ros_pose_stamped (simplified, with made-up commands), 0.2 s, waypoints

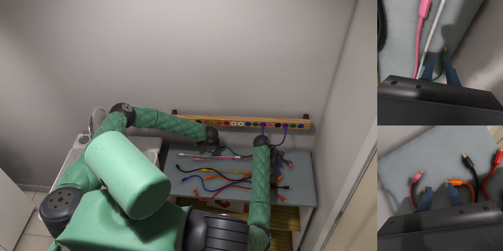R 792 -434 40, -10 -51 -85, -98 19 0, 37. L 875 -49 52, 31 4 -95, 92 25 31, 28. Camera -262 -316 1534, 64 22 -73, 21 -97 -11
right_pose: {position: {x: 0.7917, y: -0.4336, z: 0.0401}, orientation: {x: 0.614, y: -0.742, z: 0.171, w: 0.208}}
right_gripper: {position: 0.0368}
left_pose: {position: {x: 0.8747, y: -0.0488, z: 0.0521}, orientation: {x: 0.602, y: 0.782, z: 0.112, w: 0.111}}
left_gripper: {position: 0.0278}

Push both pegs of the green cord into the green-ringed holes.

right_pose: {position: {x: 0.8013, y: -0.4312, z: 0.0403}, orientation: {x: 0.606, y: -0.749, z: 0.167, w: 0.210}}
right_gripper: {position: 0.0374}
left_pose: {position: {x: 0.8782, y: -0.0487, z: 0.0519}, orientation: {x: 0.595, y: 0.788, z: 0.114, w: 0.112}}
